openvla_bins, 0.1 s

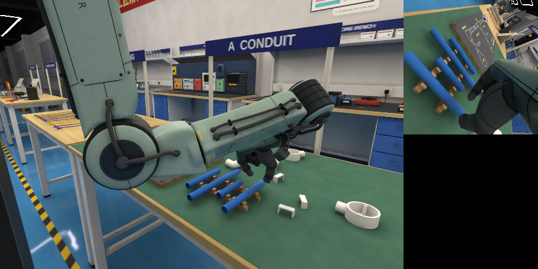R 155 109 617, 24 81 54, -73 -21 65, 18, tips 20 30 149, 20 82 150, 8 52 90, -13 48 80. Camera 337, -1 -96 -27

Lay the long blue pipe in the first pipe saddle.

128 135 131 128 128 128 41 128 128 128 128 128 128 128 128 128 128 128 128
